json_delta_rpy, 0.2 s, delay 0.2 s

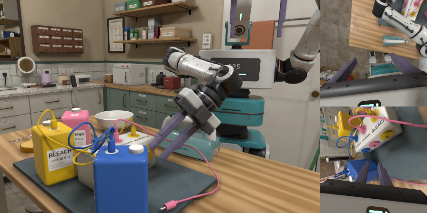R 674 -136 985, 42 -58 -70, -41 56 -72, 32. L 366 72 1297, 0 0 -100, 0 -100 0, 128. Base. Camera 1211 70 1224, -91 -35 -21, -36 93 1

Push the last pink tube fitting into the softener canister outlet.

{"right": {"position": {"x": 8.3, "y": 15.0, "z": -8.2}, "rotation": {"roll": 9.2, "pitch": -5.4, "yaw": -6.9}}}
